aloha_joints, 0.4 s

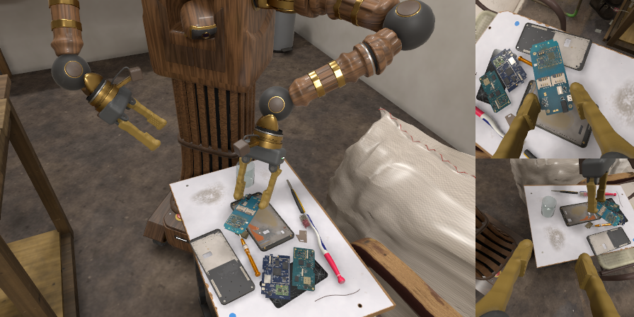R joints 124 -11 17 87 50 -51 50, 441 59 806, -26 65 -71, 93 36 -1, 62. L joints 97 66 55 122 44 50 71, 463 304 715, 51 -4 -86, -9 -100 0, 44. Torso joints 262. Camera 977 486 1298, -70 -29 -65, -38 92 0
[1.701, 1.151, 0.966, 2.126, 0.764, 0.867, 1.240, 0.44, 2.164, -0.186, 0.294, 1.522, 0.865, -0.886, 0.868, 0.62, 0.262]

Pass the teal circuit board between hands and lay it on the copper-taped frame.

[1.779, 1.150, 0.941, 2.185, 0.934, 0.747, 0.857, 0.36, 2.164, -0.186, 0.294, 1.522, 0.865, -0.886, 0.868, 0.62, 0.262]
